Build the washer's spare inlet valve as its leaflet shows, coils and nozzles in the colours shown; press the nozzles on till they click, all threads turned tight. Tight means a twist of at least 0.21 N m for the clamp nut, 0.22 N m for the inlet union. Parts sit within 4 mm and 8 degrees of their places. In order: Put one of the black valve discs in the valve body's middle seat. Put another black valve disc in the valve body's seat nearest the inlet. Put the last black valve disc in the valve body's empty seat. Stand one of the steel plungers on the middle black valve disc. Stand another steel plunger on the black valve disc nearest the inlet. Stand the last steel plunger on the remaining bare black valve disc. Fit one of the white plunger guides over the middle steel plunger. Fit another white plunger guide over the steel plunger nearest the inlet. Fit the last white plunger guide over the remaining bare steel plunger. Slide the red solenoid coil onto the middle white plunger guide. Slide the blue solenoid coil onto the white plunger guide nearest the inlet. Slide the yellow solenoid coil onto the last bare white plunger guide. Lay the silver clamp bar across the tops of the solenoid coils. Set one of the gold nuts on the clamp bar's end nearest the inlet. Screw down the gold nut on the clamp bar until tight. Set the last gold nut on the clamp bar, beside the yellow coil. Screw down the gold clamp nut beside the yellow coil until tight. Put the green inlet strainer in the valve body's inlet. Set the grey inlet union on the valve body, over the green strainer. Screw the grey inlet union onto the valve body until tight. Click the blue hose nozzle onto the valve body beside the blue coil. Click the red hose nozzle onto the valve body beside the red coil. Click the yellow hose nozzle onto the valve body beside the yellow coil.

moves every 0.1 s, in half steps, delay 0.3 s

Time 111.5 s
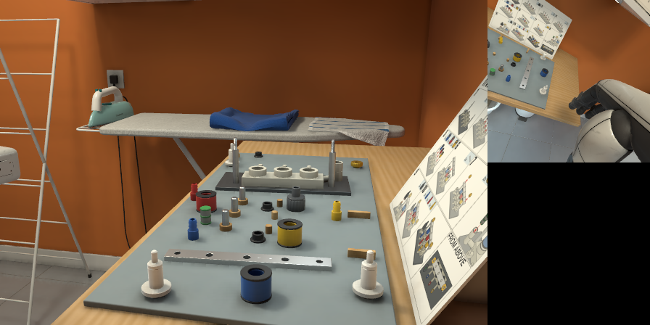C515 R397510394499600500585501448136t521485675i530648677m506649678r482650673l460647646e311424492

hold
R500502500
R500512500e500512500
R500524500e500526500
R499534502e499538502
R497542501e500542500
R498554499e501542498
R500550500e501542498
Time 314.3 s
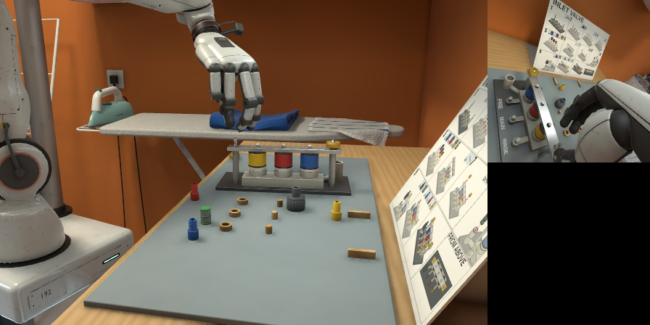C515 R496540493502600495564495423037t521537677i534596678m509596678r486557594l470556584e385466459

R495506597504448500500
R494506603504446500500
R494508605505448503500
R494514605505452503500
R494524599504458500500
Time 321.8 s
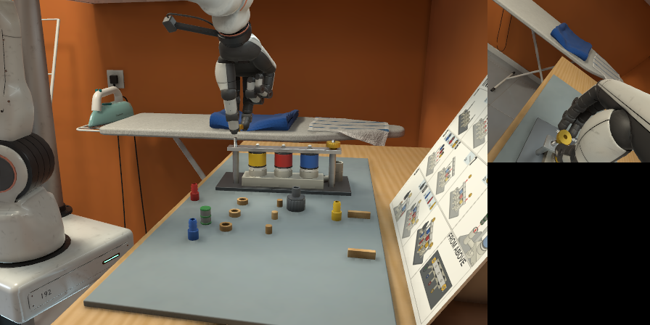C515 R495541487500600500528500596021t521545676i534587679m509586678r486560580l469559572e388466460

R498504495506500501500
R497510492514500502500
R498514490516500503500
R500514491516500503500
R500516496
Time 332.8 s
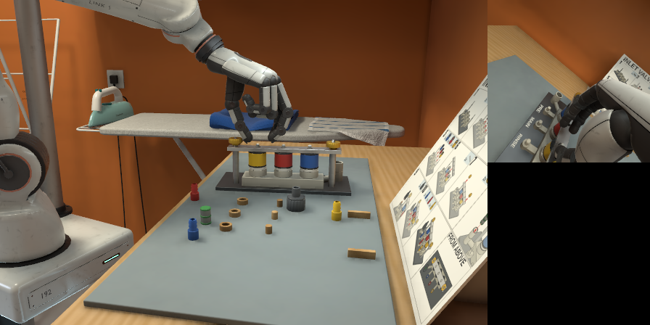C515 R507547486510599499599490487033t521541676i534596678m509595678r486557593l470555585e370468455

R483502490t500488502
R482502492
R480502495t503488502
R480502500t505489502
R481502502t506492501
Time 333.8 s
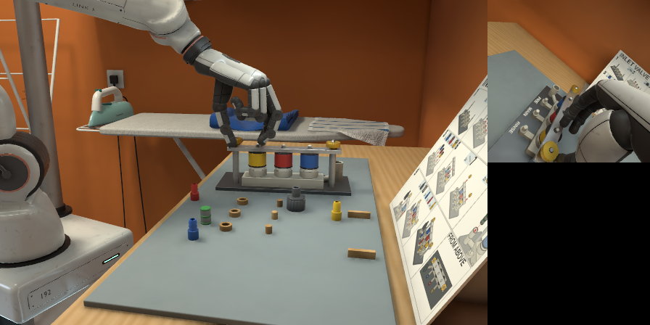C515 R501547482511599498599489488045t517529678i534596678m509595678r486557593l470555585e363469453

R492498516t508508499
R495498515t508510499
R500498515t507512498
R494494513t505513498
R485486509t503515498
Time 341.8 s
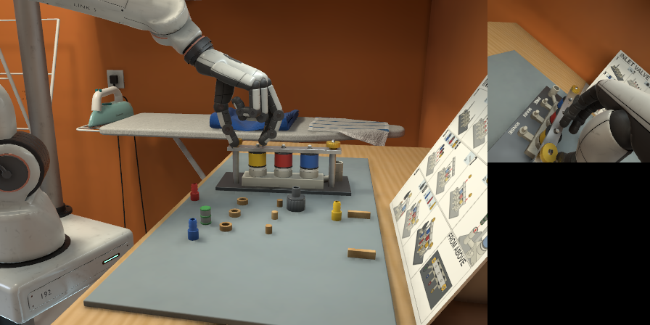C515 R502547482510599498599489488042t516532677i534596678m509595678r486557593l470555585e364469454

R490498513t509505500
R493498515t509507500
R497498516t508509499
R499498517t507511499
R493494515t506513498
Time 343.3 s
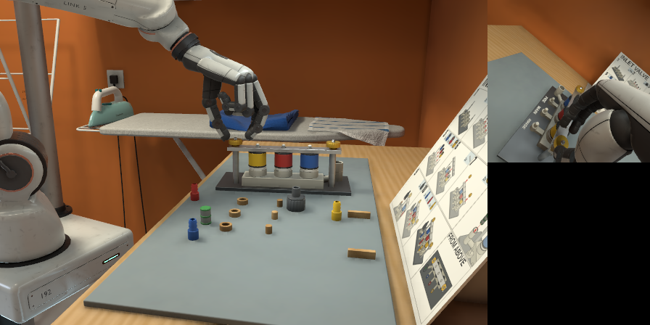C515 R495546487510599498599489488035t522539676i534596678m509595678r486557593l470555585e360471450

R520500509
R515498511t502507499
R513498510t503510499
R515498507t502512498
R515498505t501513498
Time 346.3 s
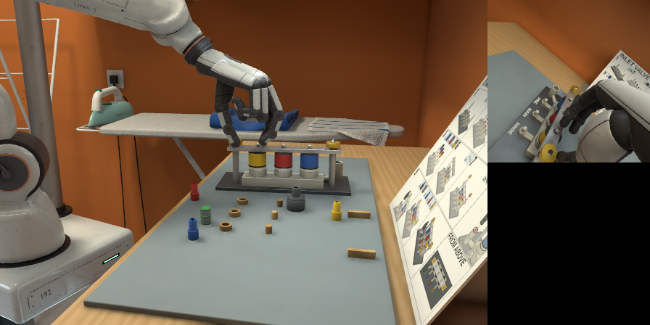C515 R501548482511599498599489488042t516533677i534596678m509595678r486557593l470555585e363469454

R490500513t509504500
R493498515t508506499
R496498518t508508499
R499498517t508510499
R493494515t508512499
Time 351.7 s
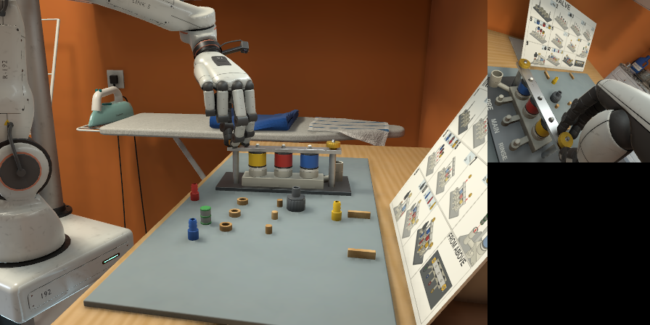C515 R495549487505599490542489410020t512542676i534582678m507585678r486561580l469559572e390466463

Rt507495500i500511499m501507499r500496505l501498505
Rt509496501i499508500m502505500r500497509l500498504
Rt506500501i499503500r500500506l501498507
Rt502503501m501500500r500500504l500500505
Ri500499500r500500503
Rr500500503l501500502
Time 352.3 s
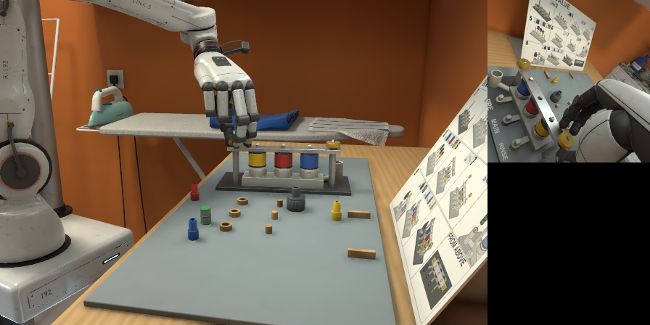C515 R495549487505599490542489410035t519537676i534593678m508593678r486557585l469557576e390466463

Rt500501500r500500503l501500502
Rr500500503
R499498497500494500500l500499502
R497498497500468500500r500499502
R494498495500444500500
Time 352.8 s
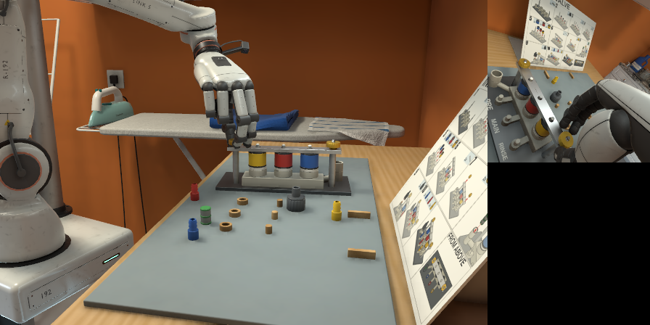C515 R495549487505599490542489410032t521540677i534593678m509593678r486558591l470557582e390466463

R492498494500434500500
R496498494501432498500l501500500
R498500495501432498500t499501500
R498498495501434498500
R497498497503436499500
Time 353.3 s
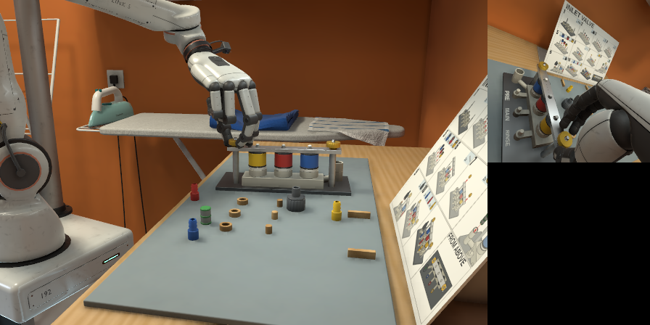C515 R495549487507599492570490429032t522540677i534593678m509593678r486557594l469556584e379466456

R497498497503442497500
R500498496502462496500
R500496496502486496500
hold
hold
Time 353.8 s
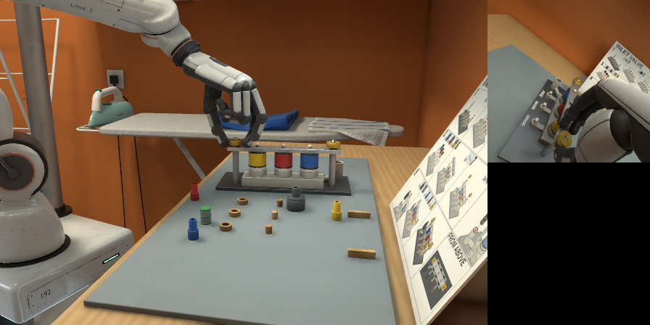C515 R495549487509600497598491482032t521540677i534593678m509593678r486557594l470556584e361470450

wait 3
R501500498
hold
Rt500501499
hold
hold
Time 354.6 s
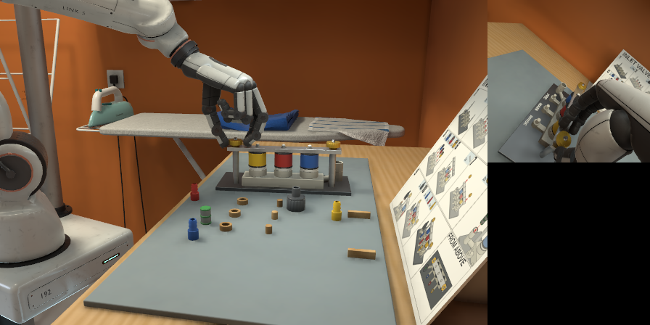C515 R495549487510599499599490488032t521540677i534593678m509593678r486557594l470556584e359471450

Rt501500500i500496500m500496500
R500498500t500499500i500495500
Ri500495500m500496500
Ri500495500m500496500
Ri500495500m500496500
Ri500495500m500496500
Ri500495500m500496500
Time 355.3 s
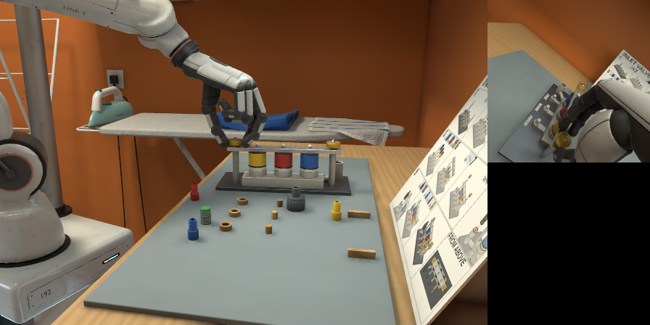C515 R495549487510599499599489488029t521538676i534588678m509589678r486557594l470556584e359471450

Ri500500499m500496500
Ri500500499m500496500
Rt500504500i499496499m500499500
Rt501517496i498489497m500493496r500501497l500500498
Rt502527492i497485495m499489494r500500496l501500496
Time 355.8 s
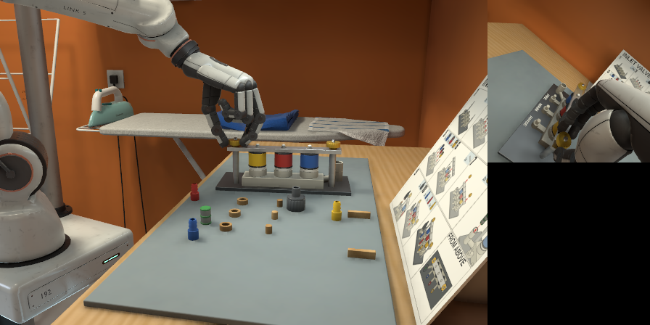C515 R495549487510599499599489488024t521538676i534584678m509583678r486557594l470556584e359471450

R498500499500508500500r500500496
R498500499500526500500t502527492i497484495m499488495r500500496l501501496
R500500500500540500500t503530491i497482494m499486494r500500496l501501496
R500498500500544500500t505533489i496480493m499484493r500500496
R500500500499546502500t507535488m499483492r500501496l500501497
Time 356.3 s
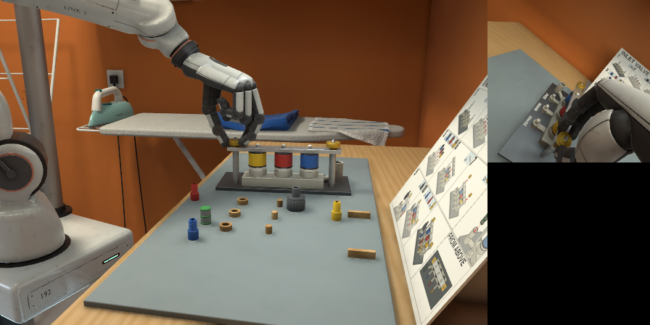C515 R495549487510599498598490483019t521542676i534583678m508582677r486557590l470556581e360471450

R502500501499546502500t510535488m500482491r500501496l500501497
R502500501499546502500r499501496l500501497
R502500501499546502500
R501500503499546502500t515535488r499501497l500501498
R501500503499546502500
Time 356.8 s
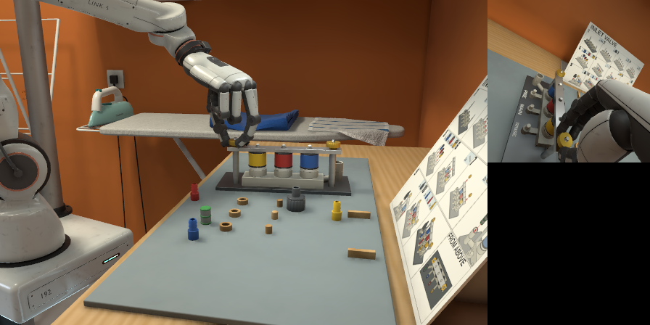C515 R495549487509599495582489444017t514543675i534580678m508582678r486558583l470558575e371468451

R501500503499546502500t519535488i496481492r500502498l500501498
R503500503499546502500
R505500504501546503500t522534488r500502499
R505498504501548503500t524534488i494481492r499502499
R505500503501540503500
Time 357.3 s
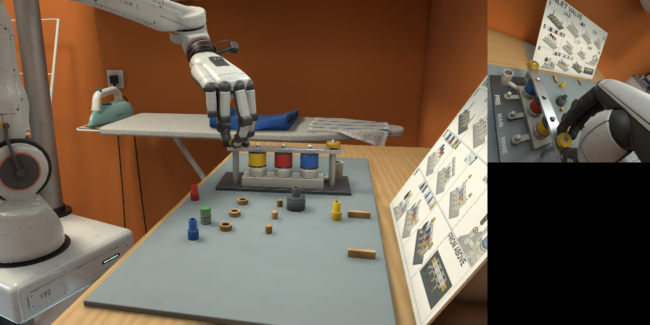C515 R495549486507599491551489415016t510544675i535580678m509582677r486559580l469559572e385466459

R504500502499522502500
Rt512534487m499479489r500501500
Rt491525490i497485494m499481491
Rt488511496i497485494m499482492
Rt493508498i498485495m498484493l500500501
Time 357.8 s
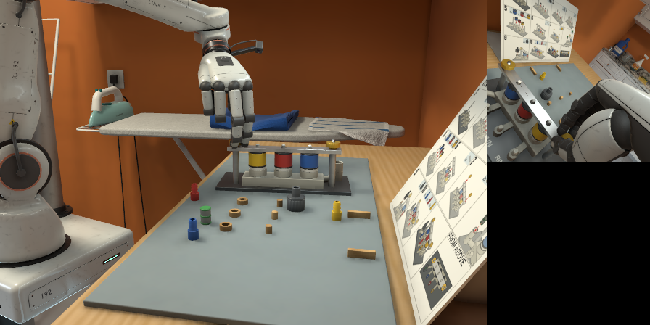C515 R496549486503599489522488403000t538560671i533575676m509584678r485561579l469559572e397467468

Rt491498502i499494497m499492496r500498503l501499504
Rt489482507i501508500m500505499r500498505l501498505
R495500506t487473509i501514501m501513501r500497512l501498507
Rt487472508i501513500m501513500r500498510l500498505
Rt485474507m500510501l500499503
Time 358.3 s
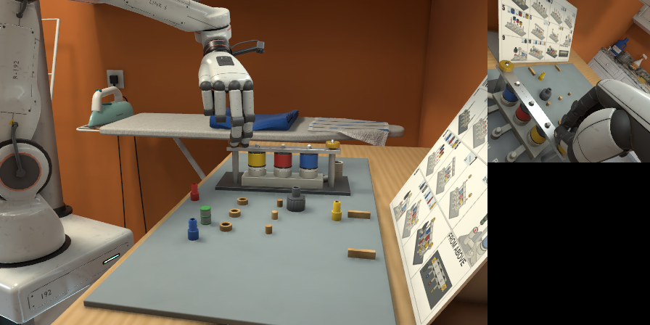C515 R496549486503599489522488403000t538567668i533578678m508580677r486560581l469558574e397467468

Rt485486501m500503500r500500503l500500502
Rt493497500m500499500r500500502l501500502
Rt499502499l501500502
Rt502505499l501500502
Rl500500502
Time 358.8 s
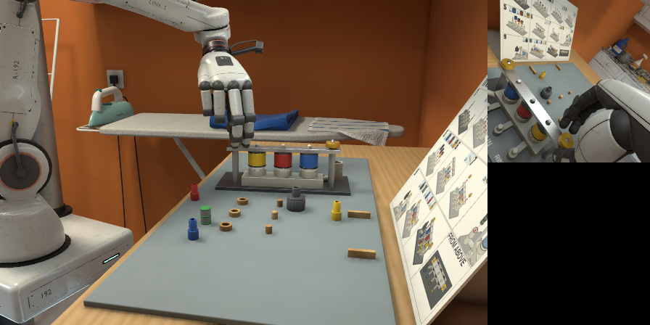C515 R495549487503599489522489403037t519535677i534592678m509594678r486558593l469556581e397467468

Rt501502500
Rl500499502
R499496497t501502500l501499501
R499488497
R499482497t501502500
R498480499
R496484498500492500500t501503500
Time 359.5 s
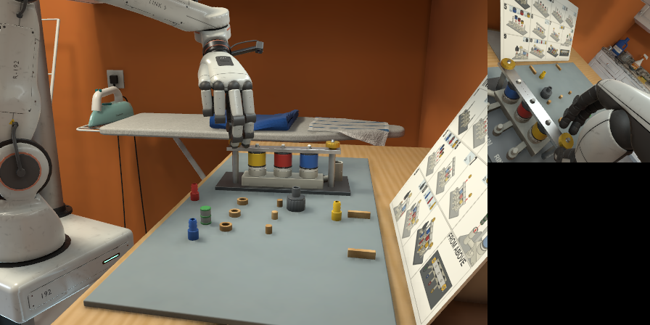C515 R496549487502599489523489403032t521539677i534593678m509593678r486557594l469555585e397467468

R495492497500468500500
R491500496500446500500t500499500
R490502498501436498500
R495500497501434498500
R499498497501436498500
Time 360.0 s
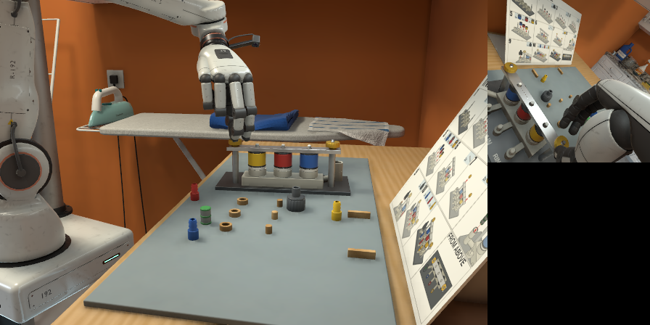C515 R495545487503599490532489406030t522542677i534593678m509593678r486557594l470555584e393466465

R499498497503436499500
R497498497503434499500
R497496497502436496500
R497496497502438496500
R497498497503444497500
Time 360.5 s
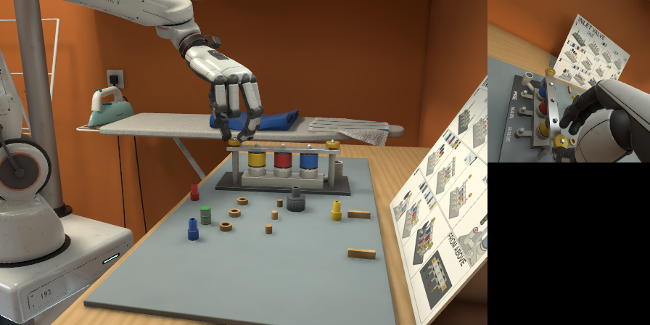C515 R495546487507600493580490441032t522540677i534593678m509593678r486557594l470555584e374467452

R500498496503466497500
hold
hold
hold
R500510500
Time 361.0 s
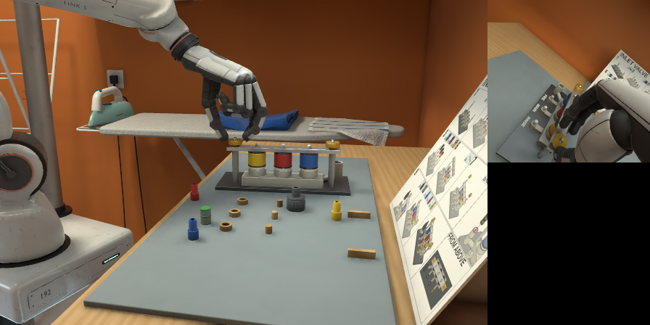C515 R495546487509600498599490488032t522540677i534593678m509593678r486557594l470555584e359471450

R499522502
R499518502t500501500
hold
hold
Ri500498500m500498500
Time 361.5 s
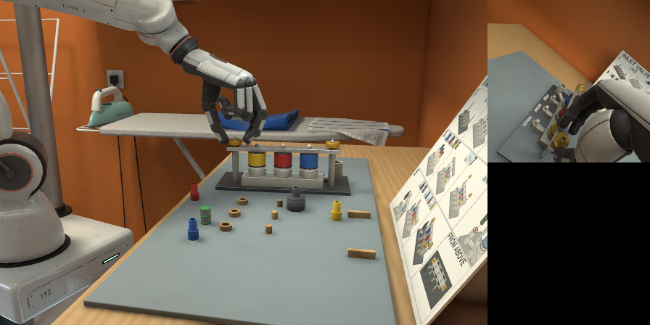C515 R495548487510599499599490488032t522539677i534593678m509593678r486557594l470555584e359471450

Ri500496500m500496500
Rm500496500
Ri500496500m500496500
Ri500496500m500496500
Ri500496500m500496500
Ri500496500m500495500
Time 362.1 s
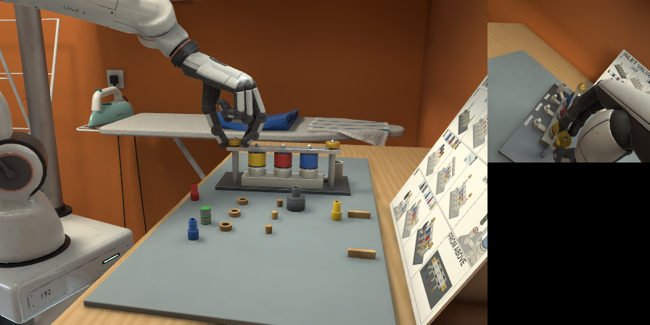C515 R495549487510599499599490488028t522539677i534589678m509589678r486557594l470555584e360471450

Ri500496500m500495500
Rt500503500i499500500m499500500
Rt501516496i498494498m499495497r500500498l500501498
Rt502530491i497488495m499489494r500500496l501500496
Rt504539486i497482493m499484492r500500496l501501496
R499500497500504500500r500500496l501501496
